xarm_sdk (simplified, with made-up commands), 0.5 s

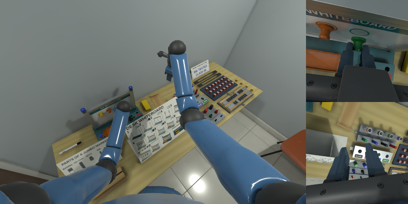R 718 -107 395, 29 0 -96, 84 -48 26, 33. L 639 239 165, 50 36 -79, 58 -81 0, 17. Base. Head 0 52. Camera 106 0 918, 62 0 -78, 0 -100 0
right.set_servo_cartesian([718.1, -107.2, 395.2, 165.0, -8.3, 62.6])
right.set_gripper_position(294)
left.set_servo_cartesian([639.2, 239.4, 165.0, -180.0, -38.1, 35.5])
left.set_gripper_position(158)
base.move(0.0, 0.0, 0.0)
head.move(-0.1, 51.6)

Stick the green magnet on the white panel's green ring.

right.set_servo_cartesian([718.2, -107.0, 395.1, 165.0, -8.2, 62.6])
left.set_servo_cartesian([644.1, 242.7, 163.7, -180.1, -38.6, 35.4])
left.set_gripper_position(147)
head.move(0.0, 51.7)
